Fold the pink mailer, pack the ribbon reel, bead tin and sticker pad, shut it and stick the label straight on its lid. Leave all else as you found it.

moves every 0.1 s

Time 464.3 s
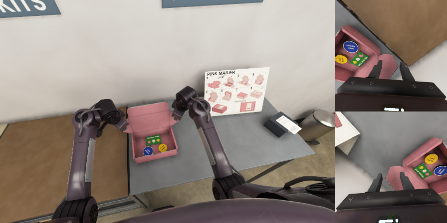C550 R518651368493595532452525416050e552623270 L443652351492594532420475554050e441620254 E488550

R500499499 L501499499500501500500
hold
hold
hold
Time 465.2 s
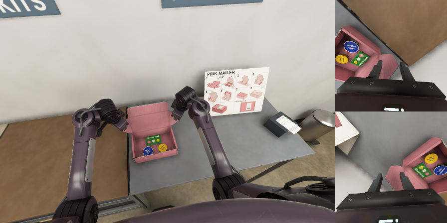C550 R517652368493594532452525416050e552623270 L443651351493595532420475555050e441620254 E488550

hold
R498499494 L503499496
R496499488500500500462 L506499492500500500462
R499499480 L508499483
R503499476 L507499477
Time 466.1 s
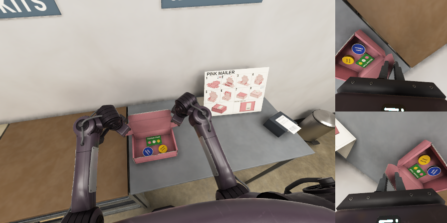C550 R517651360493594532449525417020e553625263 L446651344492595532419475554015e445623248 E488550

R495499492499517506500 L507498495502482494500
R493498491499518506500 L509498494502482494500
R493499491499518506500 L510498495502482494500
R494499493499514505500 L508499497502485495500
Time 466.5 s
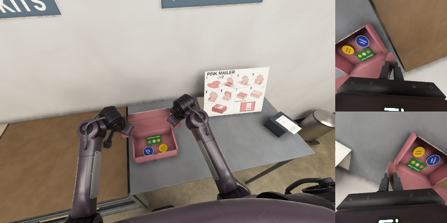C550 R514651356493595532426516435013e554625261 L450651342492595532405483527012e446624244 E488550

R497500497500507503500
hold
R499500499
R500499499 L500499499500500500500
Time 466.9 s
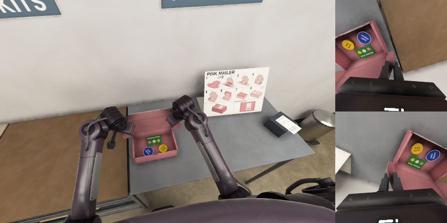C550 R514651356493594532421514440013e555625260 L451651342492594532403485521012e445624244 E488550

R500499499500501500500 L501500499500499499500
R499500498500503501500 L502500499500497498500
R496500496499507503500 L505500498501492497500
R493500495499513504487 L508500498502487496494
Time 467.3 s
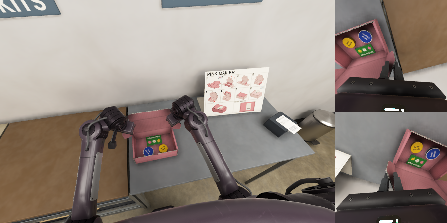C550 R513651356493595532418512444013e555626260 L451651342493595532402487515012e445624244 E488550

R491499494499517505500 L509500498502483494488
R492499495499518506500 L509500499501482494500
R492499496499518507500 L509500500501483494500
R491499496499517506500 L509499500502483494500
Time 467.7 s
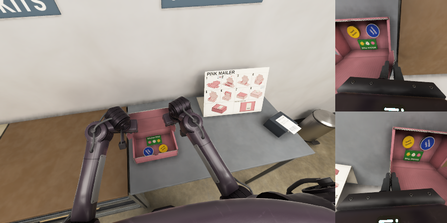C550 R510651354493594532406504467003e556625261 L455651342492595532401496489012e444625243 E488550

R493500497499512504500 L507499500501488496500
L503499500501495498500
hold
hold
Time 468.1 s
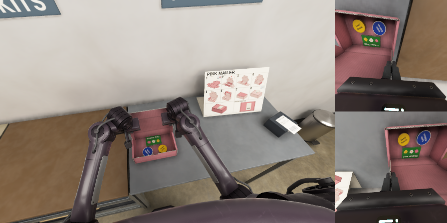C550 R508651353493595532403500477002e557625261 L457651342493594532402500478002e443625242 E488550

hold
hold
R500503493508503502500 L501502494508500502500
R501506488515505504500 L503505489515500503500
R502508485517504504500 L505507485517501503500
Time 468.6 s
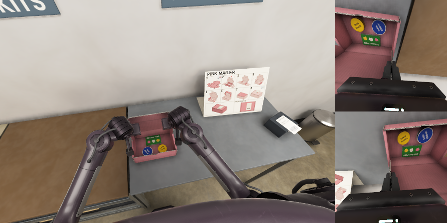C550 R508652351491590543402500481002e566625257 L458652340491590542402500478002e431624236 E488550

R501508486516502503500 L505508486516501503500
R501509489514500502500 L505509490514501503500e430463509
R500510492512499502500 L505509493512501503500e450463516
R500509493511499502500 L505508493511501503500e464465522
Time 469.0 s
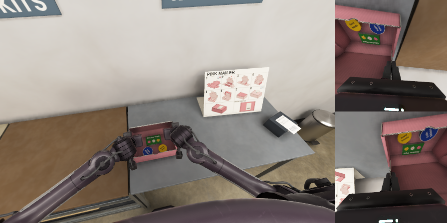C550 R509656347489578561401499483002e588619260 L459657336487578561402501478002e401609240 E488550

R501508491511499502500 L505508492511502502500e475469526
R501509491511499502500 L504508492511502503500e488476529
R501509491511499502500 L504509492511501503500e500485529
R501510492511500502500 L504509493512501503500e511495527
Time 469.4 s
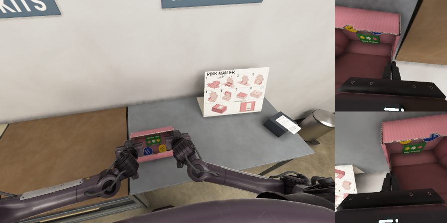C550 R510660343485564575402499482002e596613266 L459661332485564575402501479002e394597252 E488550

R501512492514500502500 L503512492514501503500
R502514492515500502500 L503513492515500504500
R502510494512500502500 L503510494512500503500
R502505496506500501500 L503504497506500502500
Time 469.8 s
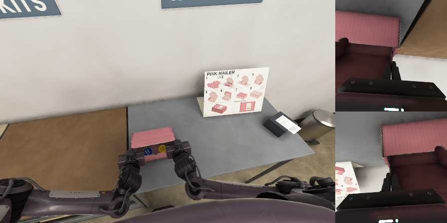C550 R510665341483547586402499481002e594615264 L459666330483548586402501480002e403601261 E488550

R501502498 L502501498503500501500e504508495
R500501499 Le501507492
hold
hold
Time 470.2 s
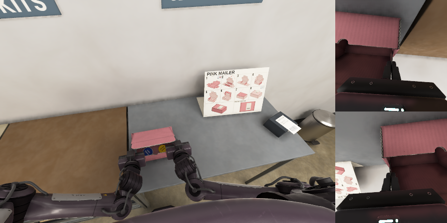C550 R510665341483546587402499481002e594615263 L459666330482547587402501480002e404603259 E488550

R500500499500500500500
hold
R500500499500500500512
hold
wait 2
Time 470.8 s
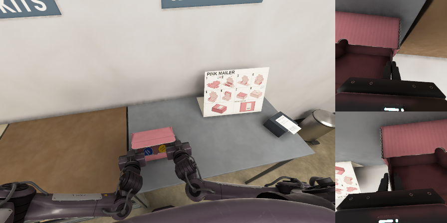C550 R510665341482547587402499481014e594615263 L460666329482547587402501480002e404603259 E488550

hold
hold
R502498490
R507495472499498499500
R514490467498495498500
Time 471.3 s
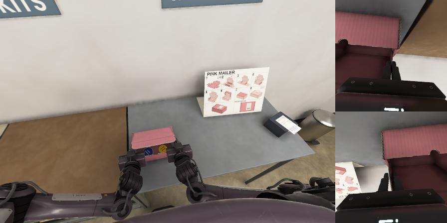C550 R512664335482547586402500479014e596614261 L460666329482547587402500480002e404603259 E488550

R522482481496491498500
R523476498495488498500e547455514
R517470511494486497500
R507467516494485496500
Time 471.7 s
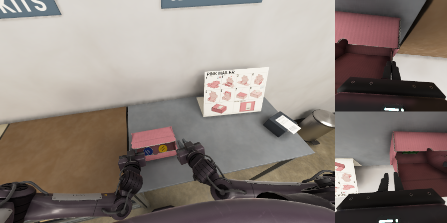C550 R520655333470554578407501463014e614597265 L459666330482547587402500480002e404603260 E488550

R497465516494485496500
R487467511493486497500e512465520
R474475501493487497500e500485521
R465482492494487496500
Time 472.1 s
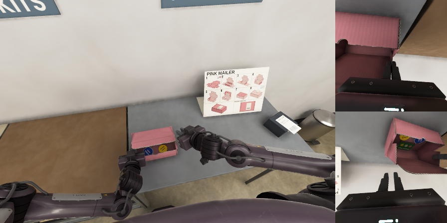C550 R514642337458563565417501445014e620582272 L459666329482547587402500480002e404603259 E488550

R458487484494486496500
R462495481495488497500
R476505480497493498500
R489511482498497499500 L500500499500500499512
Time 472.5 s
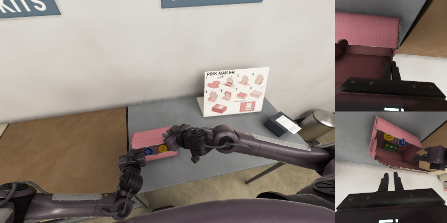C550 R500640330451569553427500432014e613590278 L460666329482547587402500480002e404603259 E488550

R497507489
R500502496500499500500 L500499498501500500500
hold
L500500499
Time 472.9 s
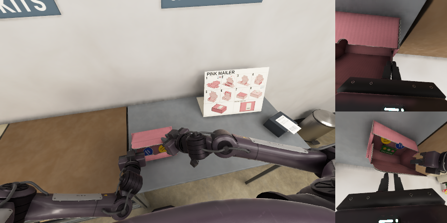C550 R499641328450570552428500431014e612590278 L459666329482546587402500480010e404603259 E488550

hold
L501498491499500500500e498503494
L505494472498500499500e499511480
L498491463495500498500e490510467
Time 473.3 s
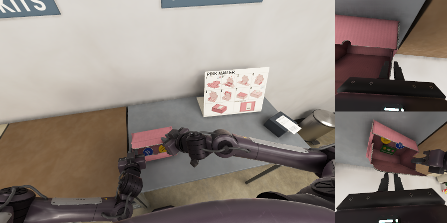C550 R499641328450570552428500431014e613590278 L461665324483548586402501480014e404605255 E488550

L474490473490500498500e465487462
R500502496 L459489488487500497540
R500509493 L465491499487500497540
R501514489 L477493503489500498540
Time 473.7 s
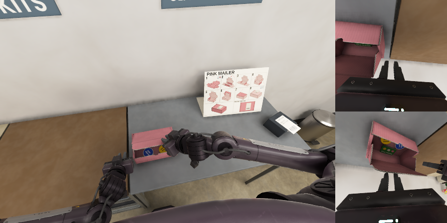C550 R499642328450569552428500431014e613591278 L449662318484561578402501480014e387595242 E488550

R503516488 L484493504490500498540
R503516488 L493494508490501498540e489490478
R503517488 L501495511490501498540e501507483
R503517489 L504496513491501498540e511520489
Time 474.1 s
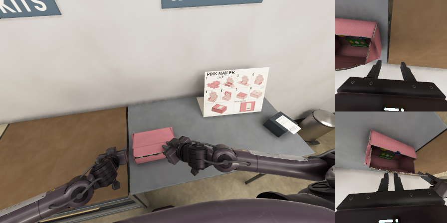C550 R500649323450570552428500431014e614592274 L444659321487572568402501480054e383591234 E488550

R503518490 L503496515491500499540e521532492
R503521490 L506497518489500498540e538547497
R502524489 L509498521488500498540e556556504
R502526490 L510499522487500498532e570553515
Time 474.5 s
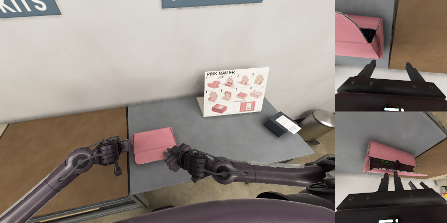C550 R501659318450570552428500431014e613595272 L447658330489583554402501480092e398609233 E488550

R503529491 L516503525486500498500e577542530
R502529493 L524508529486500497500e576525542
R501520495 L532512531485500497500e566508550
L537515532485501497500e552493555
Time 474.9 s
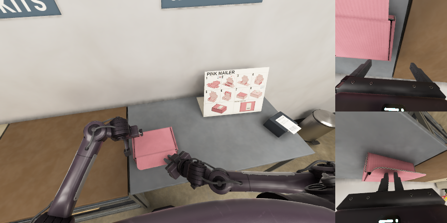C550 R502671315450570552428500431015e610599269 L456662343493594534402500479110e429621248 E488550

L540516532485501497500
L539517531486500497500
L530513524489500498500
L518508515493500499500
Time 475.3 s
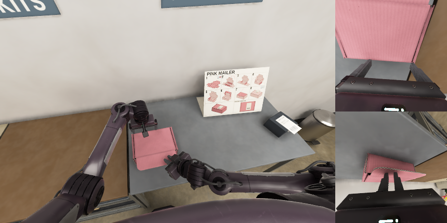C550 R502671315450570552428500431014e610598269 L472669355497599513402500480110e444611270 E488550

L508503507497500499500
L502500502
hold
hold
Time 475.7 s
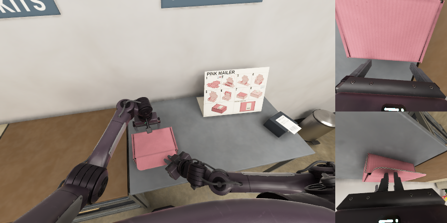C550 R502671315450570552428500431015e610598269 L475670358498599510402500480110e446608274 E488550

R499500499 L498499499500500500500
hold
R499500499 L499500499
L500507498
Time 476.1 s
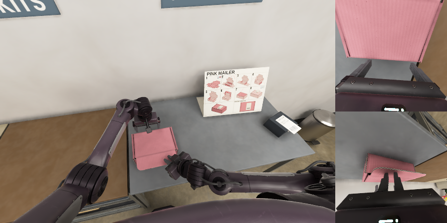C550 R502671315450570552428500431014e610599269 L475670358498599510402500480110e446608274 E488550

L500515496500499500500
R501507498 L500512496
R503515497500499500500 L500504498
R503517498 L499504498500499500500
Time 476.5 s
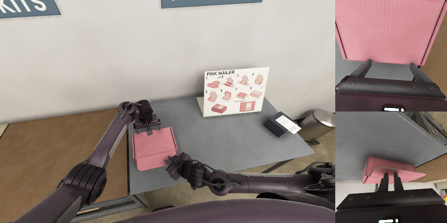C550 R502673315450569552428500431014e610599269 L475674358498599510402500479110e445608274 E488550

R502516500
R502515501
R502513501
R502506498
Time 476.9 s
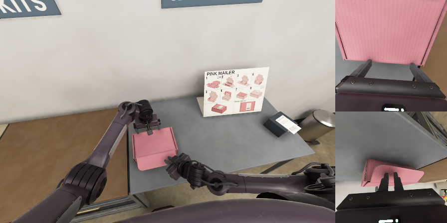C550 R502677316449568552428500430014e609601269 L475674358498599511402500479110e445608274 E488550

R503497494
R503486494
R501477498e508488505 L499503498
R499472501 L498499505
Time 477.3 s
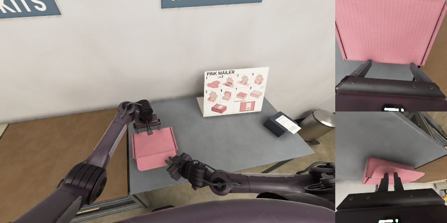C550 R503672315450569552428500430014e611598270 L475674358498599510402500479110e445608274 E488550

R498472500 L496495514
R499479496495502496500 L496505514
R498487490489505492500 L498519506
R498491487488507491500 L499518499
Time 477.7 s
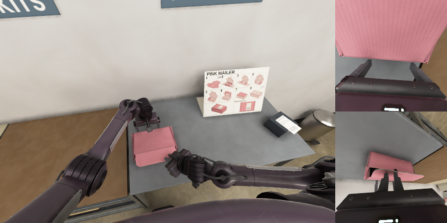C550 R503664314454574548427499432014e612596271 L474676362498600510402500479110e445604278 E488550

R497492487489506491500 L499506497
R498494488489505492500e479525495
R500496490491505493500e474533484 L499499498
R500497492492505494500e466539476
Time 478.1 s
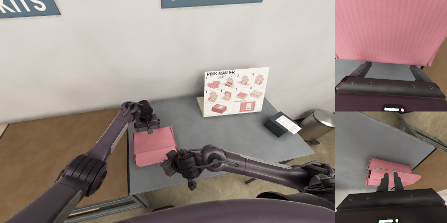C550 R502660309468586539421497439014e604605269 L474679362498599510402500478110e445604278 E488550

R498497492492504494500e452546468
R497497493493503495500e435548455
R496501493494503495500e423542442
R496506491494504495500e421527439
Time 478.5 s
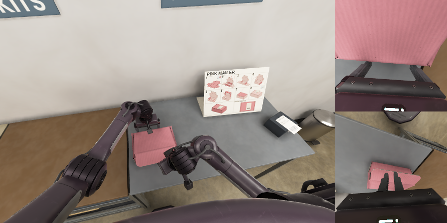C550 R501659307477592530417498445014e579623250 L474679362498599510402500478110e445604278 E488550

R495508490493504495500e429512448
R495508490493503495500e445502464
R492510490492503494500e461499480
R486518488490505492500e474499495
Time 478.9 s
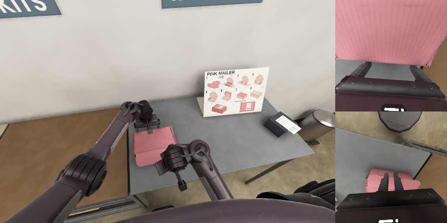C550 R500663304486597521414498450014e556626234 L474679362498599510402500478110e446604278 E488550

R484521486490505492500e485501505
R490512492495503496500e495501506
R497503497499501499500e501500503
R500499498e502500502
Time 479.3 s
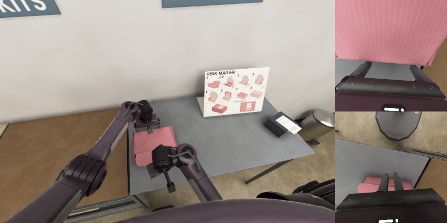C550 R495668300494599512411500454014e553626234 L475679362498599510402500478110e446604278 E488550

Re500500501
hold
hold
hold
hold
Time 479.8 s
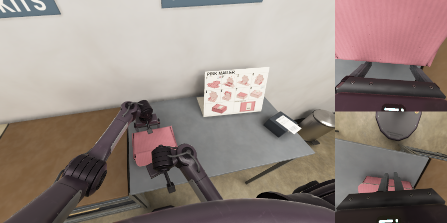C550 R495668300494599513411500454014e553626234 L474679362498599510402500478110e446604278 E488550

R500500500
hold
R501500499
hold
hold
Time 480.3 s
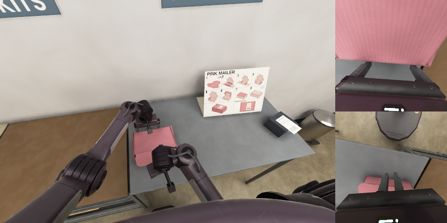C550 R495668300494599513411500454014e553626235 L474679362498599510402500478110e446604278 E488550

R498504509497500499500 L501499498
R496507519495500498500 L501499497
R494506521
R494505521501500500500
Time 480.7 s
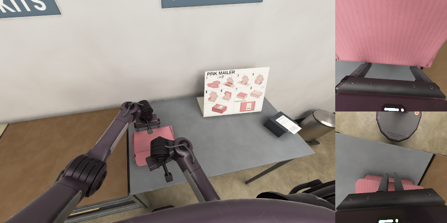C550 R494671308496600508411500454014e547626239 L475679362498599511402500478110e446604278 E488550

R494502525507500503500
R493500530511500506500
R493501534512500507500
R492502536513500507500
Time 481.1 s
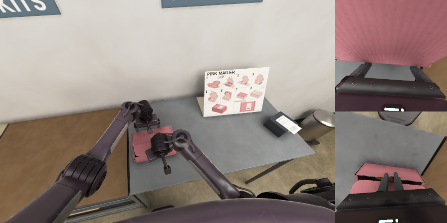C550 R490672321489597523411500454015e560626256 L474679362497599511402500478110e445604278 E488550

R492503537513500507500
R494503530513500507500
R501498499511499506500
R508493465508499505500
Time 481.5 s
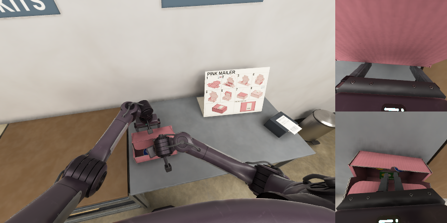C550 R489672326481590538411501454014e580617273 L475679361498599510402500478110e446604277 E488550

R511489448505500504500
R511485450
R506472467
R501462485
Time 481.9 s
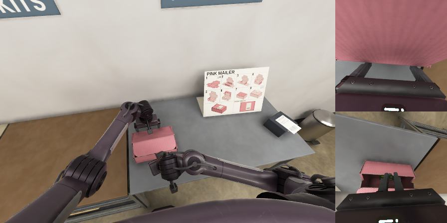C550 R492662310478588541411499454014e591613271 L475679362498599510402500478110e445604278 E488550

R500469496
R500484499
R500494500501500499500
hold
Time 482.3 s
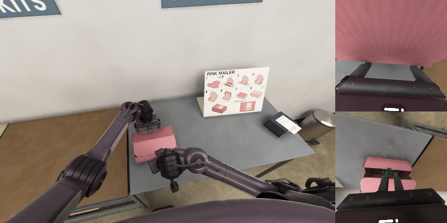C550 R493656310479588542411500454014e588618262 L475679362498599510402500478110e446604278 E488550

R500499499
hold
hold
hold
hold
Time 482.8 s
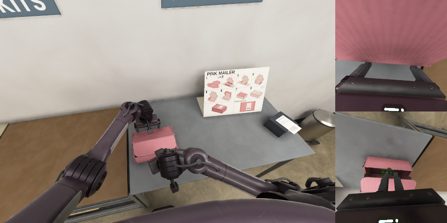C550 R493656309479588542411500454014e588618262 L475679362498599510402500478110e445604278 E488550

R496498516
R492496531
R492499530
R493503524
